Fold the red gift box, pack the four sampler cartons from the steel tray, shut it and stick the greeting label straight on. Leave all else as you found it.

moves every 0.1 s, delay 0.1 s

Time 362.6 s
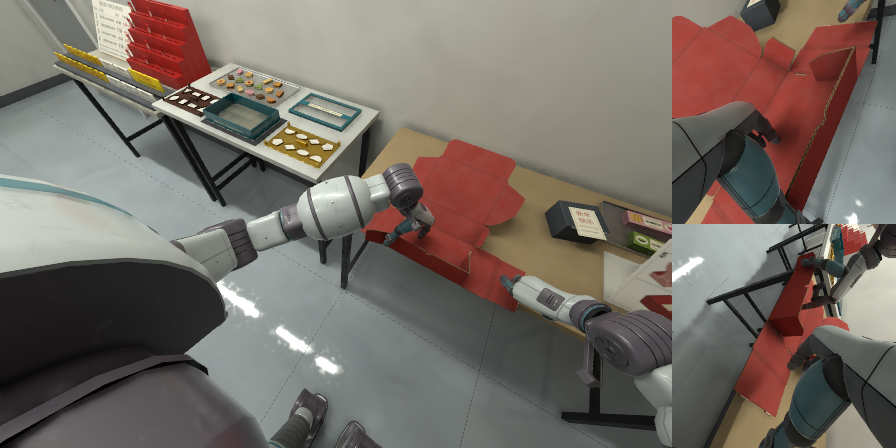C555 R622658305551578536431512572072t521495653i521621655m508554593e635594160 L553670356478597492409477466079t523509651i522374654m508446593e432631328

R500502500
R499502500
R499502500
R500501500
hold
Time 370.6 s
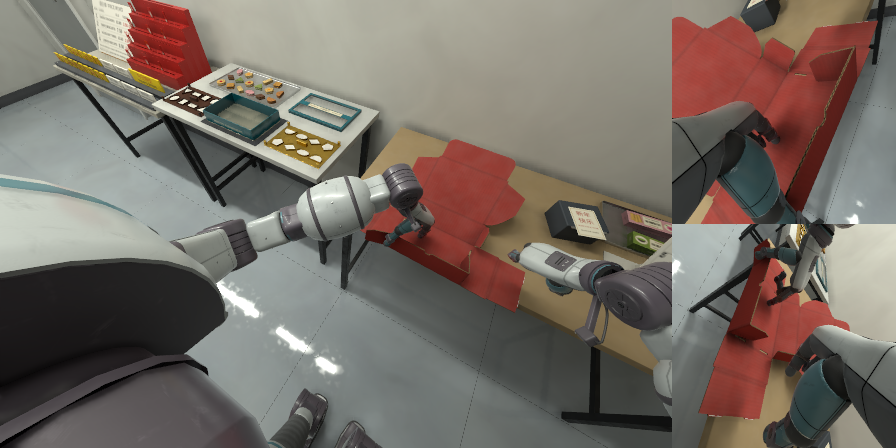C555 R618642314545587518450509586048t521511653i521606655m508554593e635601175 L553670357479597493409478466079t523509651i522374654m508446593e432631328

R494489526495517509500t500499500i500499500m500501500
R494489526495517510500t500502500i500497500m500500501
R494489526495518510500t500506500i500493500m500500499
R494490526495518509500t501519498i502481498m500500496
R494490526495517509500t500501500i500500499m500500501
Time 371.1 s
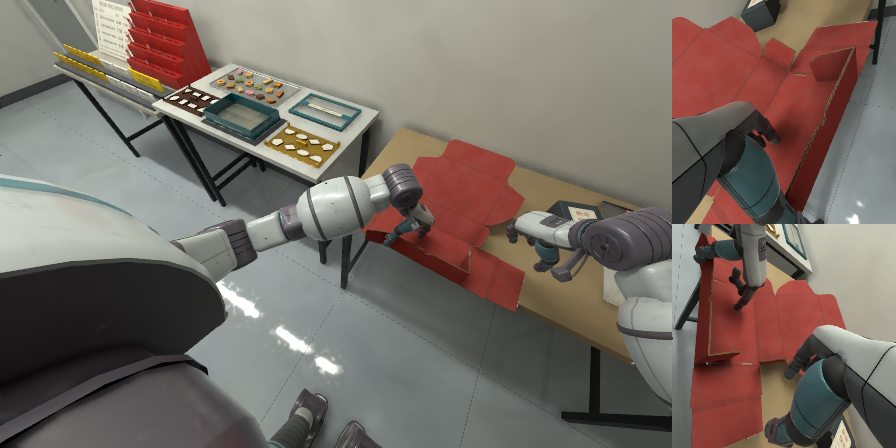C555 R615636326531595498477510597040t521516653i521599655m508554593e630610197 L553670357479598493409478466079t523509651i522375654m508446593e432631328

R495490526496517509500t500494500m500500502
R496490526496517510500i499509501
R495490526495517510500
R496489528495517509500
R498489531495517509500
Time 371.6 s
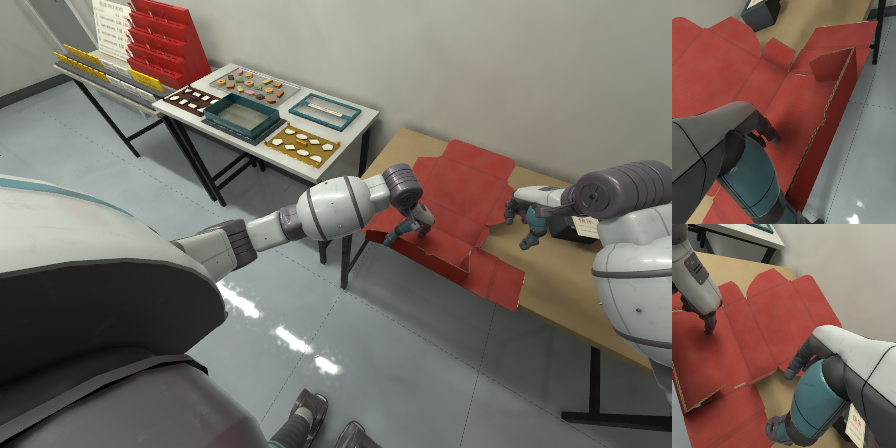C555 R611631338511598483505516599040t522517653i521599655m508554593e625614218 L553670357479598493409478466079t523509651i522375654m508446593e432631328

R505488539496515508500
R512487547497512506500
R519487552498507503500
R524488553
R527488553
